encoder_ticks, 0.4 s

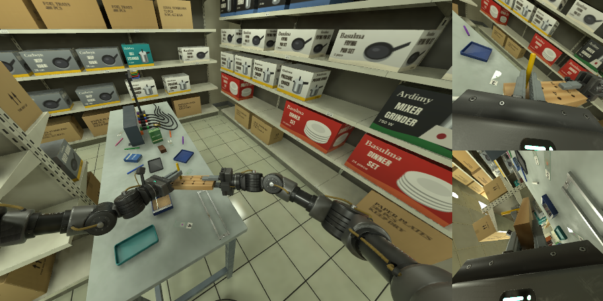R joints 49 19 -66 82 -27 14 -28, 562 94 966, 13 98 -15, -29 -11 -95, 20. L joints 62 57 -106 115 32 -22 77, 589 218 989, 84 -52 -18, -47 -84 26, 9. Torso joints 778. Base. Camera 136 1 1485, 78 1 -63, 1 -100 0
2608,2261,1301,2986,1743,2207,1728,20,2750,2700,847,3357,2412,1799,2924,9,778,0,0,2048

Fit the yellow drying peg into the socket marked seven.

2612,2261,1300,2987,1741,2207,1730,0,2759,2704,849,3364,2395,1792,2933,0,778,0,0,2048
